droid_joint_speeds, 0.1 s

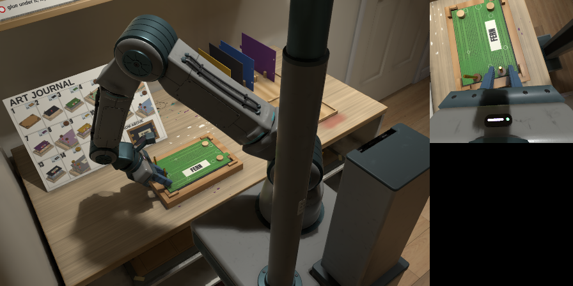R joints -47 43 -8 112 -22 56 -24, 392 175 58, -10 -60 -80, -99 16 0, 30. Torso joints 555. Base. Camera -352 448 863, 64 -39 -66, -56 -83 -5

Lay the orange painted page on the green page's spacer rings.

[0.02, -0.37, 0.00, 0.07, 0.02, 0.25, -0.08, 0.73, -0.001, 0.000, 0.000, 0.00]
